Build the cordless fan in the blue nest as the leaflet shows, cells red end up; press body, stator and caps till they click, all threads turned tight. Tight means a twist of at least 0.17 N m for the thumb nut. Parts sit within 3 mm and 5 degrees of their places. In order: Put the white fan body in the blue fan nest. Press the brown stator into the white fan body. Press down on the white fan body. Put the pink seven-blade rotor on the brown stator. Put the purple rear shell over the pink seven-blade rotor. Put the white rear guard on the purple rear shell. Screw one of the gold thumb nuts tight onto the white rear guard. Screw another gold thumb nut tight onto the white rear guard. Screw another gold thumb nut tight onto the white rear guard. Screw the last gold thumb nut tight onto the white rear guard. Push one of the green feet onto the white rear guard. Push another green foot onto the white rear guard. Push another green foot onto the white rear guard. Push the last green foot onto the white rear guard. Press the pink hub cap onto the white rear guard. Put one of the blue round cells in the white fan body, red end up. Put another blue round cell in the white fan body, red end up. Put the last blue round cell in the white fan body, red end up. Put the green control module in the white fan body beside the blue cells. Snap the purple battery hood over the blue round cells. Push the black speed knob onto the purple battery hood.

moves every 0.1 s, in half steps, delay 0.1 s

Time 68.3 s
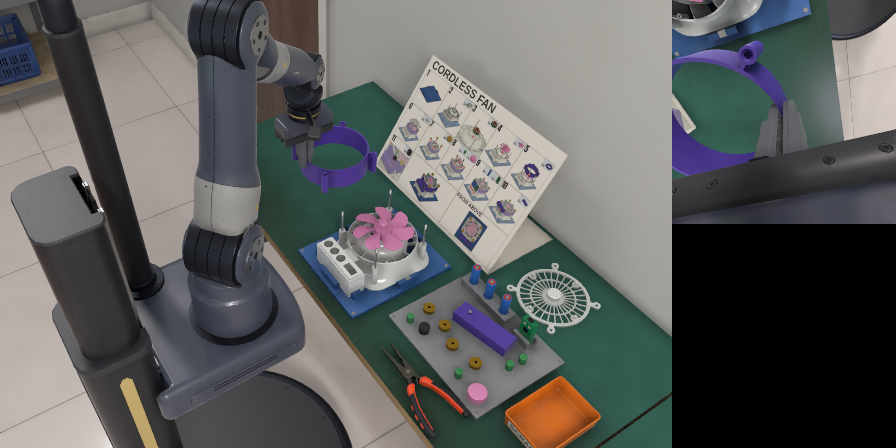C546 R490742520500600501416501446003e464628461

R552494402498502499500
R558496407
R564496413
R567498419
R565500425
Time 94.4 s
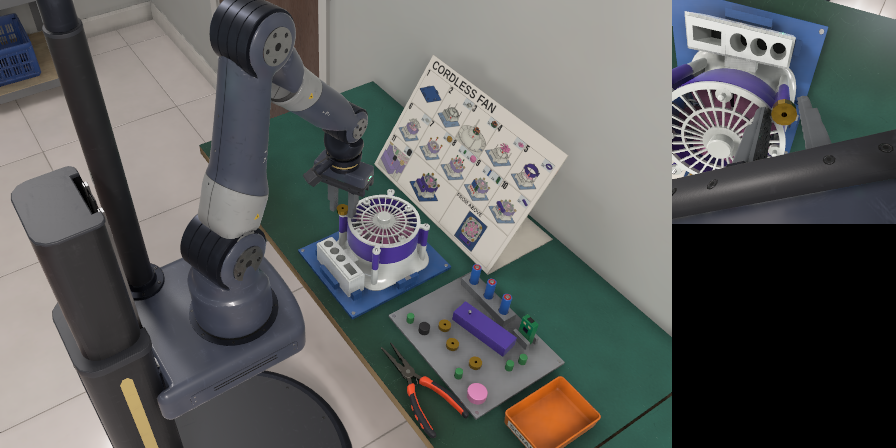C546 R508754502501600501404501529031e473629462

R499500497500388500500
R501500498500388500500
R500498500500390500500
R498498499500390500500
R498500499500388500500
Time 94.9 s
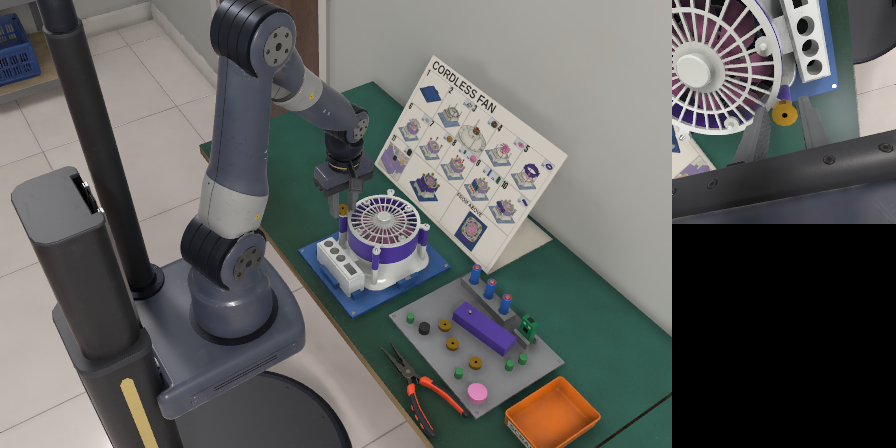C546 R508754502500600500427501431031e474629462

R501500498500386500500
R501500498500388500500
R501500498500390500500
R499500497500396500469
R498498499500436500500
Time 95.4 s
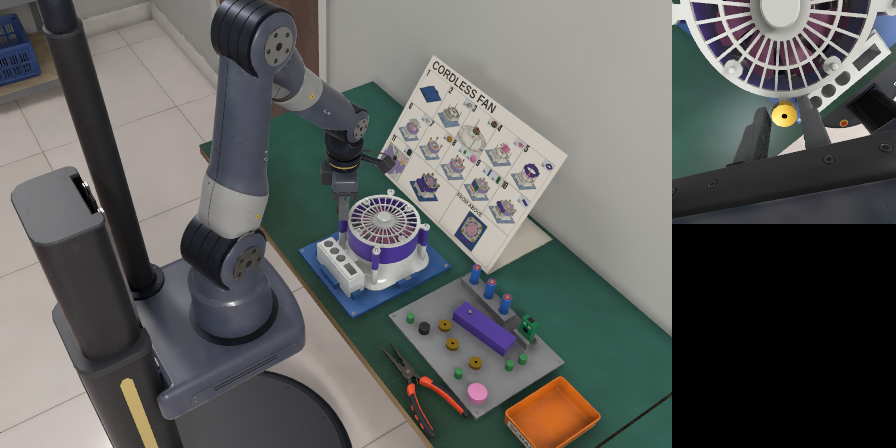C546 R508755502500600500523500403029e474629462

R500498500501478498500
hold
R501498498502508501500
R501498498502548501500
R501498498500590500500
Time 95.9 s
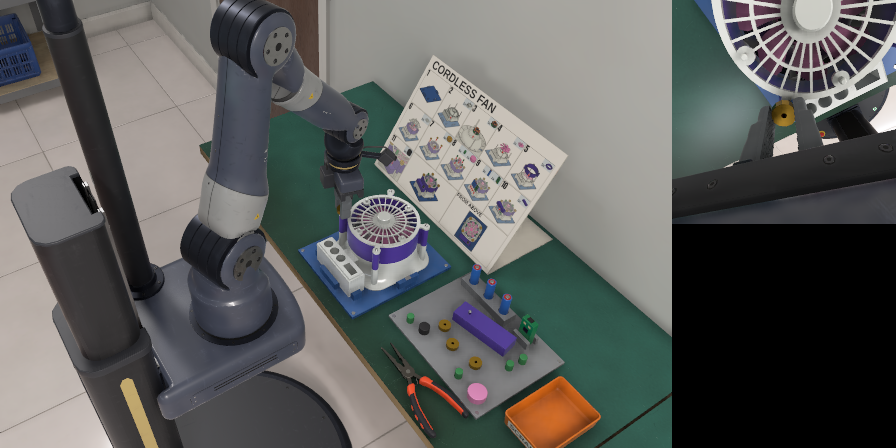C546 R508754502500600500518500402022e474629462

R501498498500610500500
R501498498500610500500
R501498498500612500500
R501498498500612500500
R501498498500612500500
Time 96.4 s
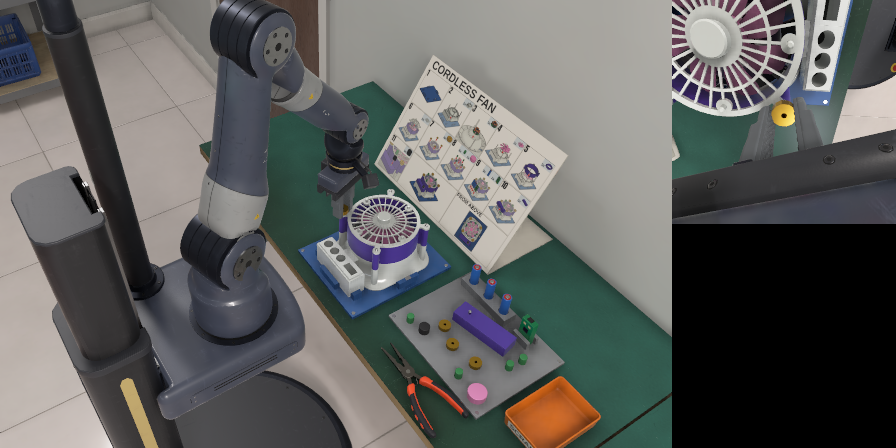C546 R508755502500600501425501434022e474629462

R501498498500612500500
R501498498500612500500
R501498498500612500500
R501498498500612500500
R501498498500612500500
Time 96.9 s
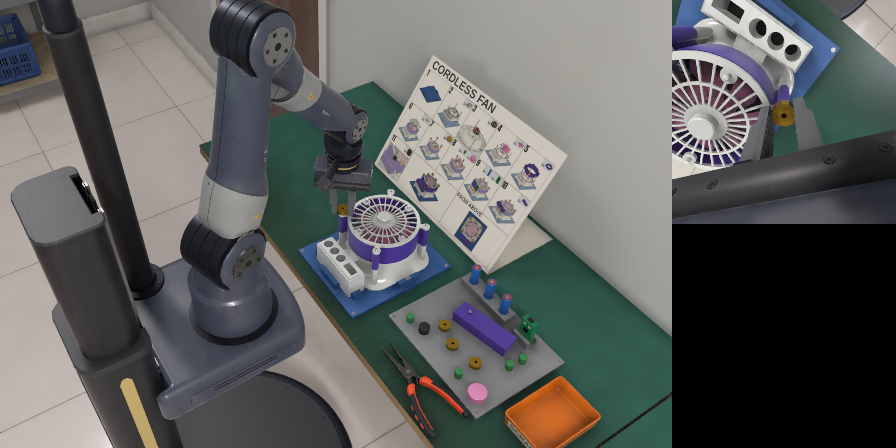C546 R508755502501600501406501533022e473629462

R501498498500614500500
R501498498500612500500
R501498498499610502500
R501498498500612500500
R501498498500612500500
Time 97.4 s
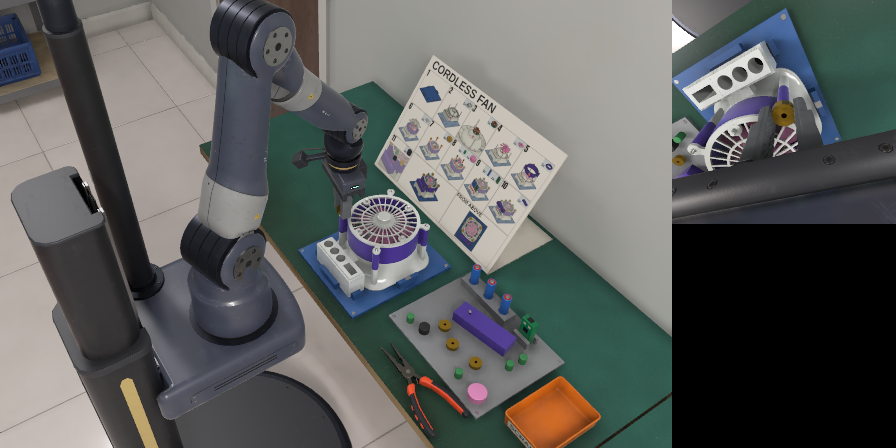C546 R508755502501600500483500599022e474629462

R501498498500612500500
R501498498500612500500
R501498498500610500500
R501498498500612500500
R501498498500612500500
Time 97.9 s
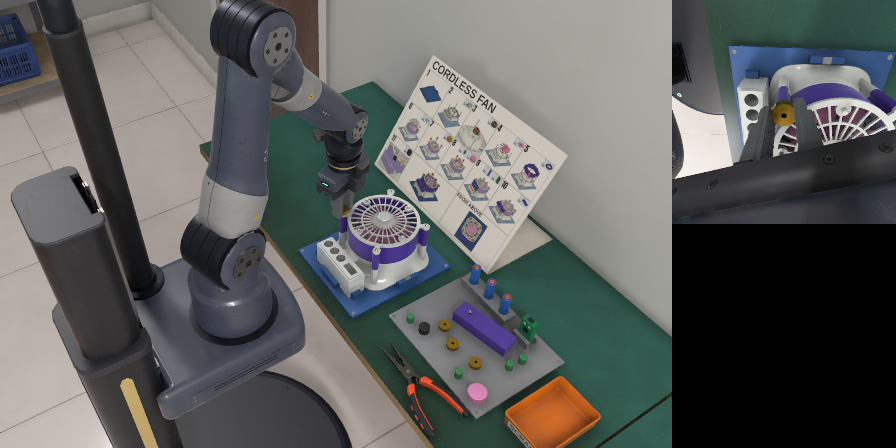C546 R508755502501600500578499563022e474629462

R501498498500612500500
R501498498500612500500
R501498498500612500500
R501498498500604500500
R501498498500566500500
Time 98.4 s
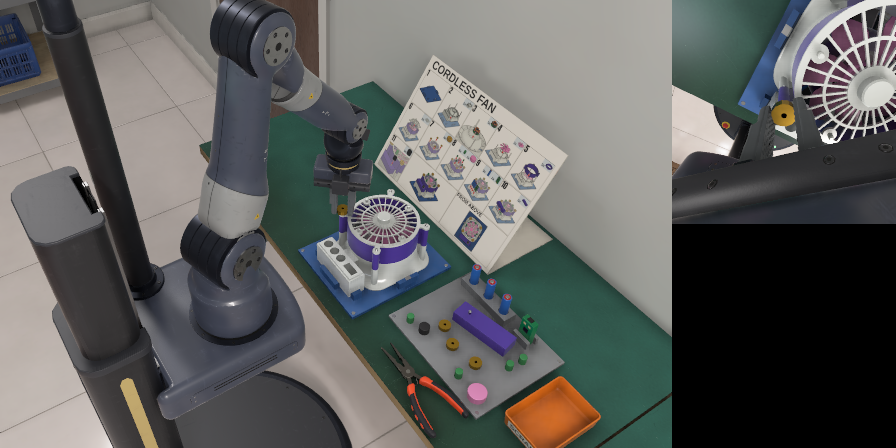C546 R508755502501600500594499465022e474629462

hold
hold
hold
R501498498500500500510
R501498498500500500509
hold
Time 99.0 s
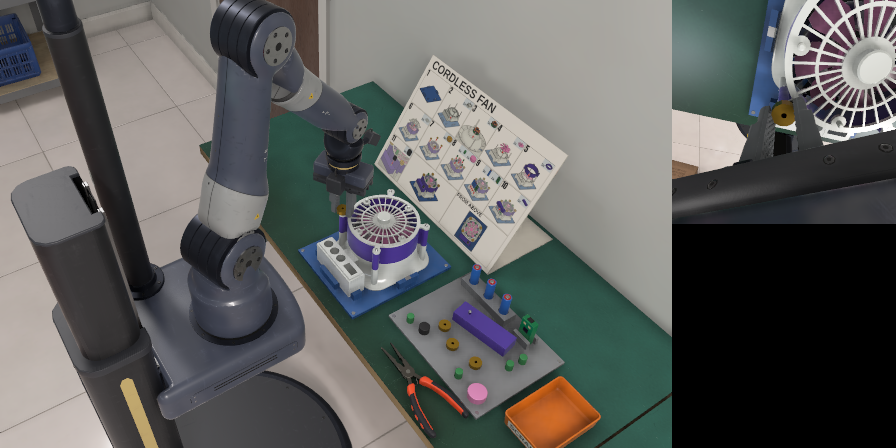C546 R508755502501600500590499456029e474629462

hold
R498500499500474500500
R498500499500430500500
R501500498500400500500
R501500498500390500500
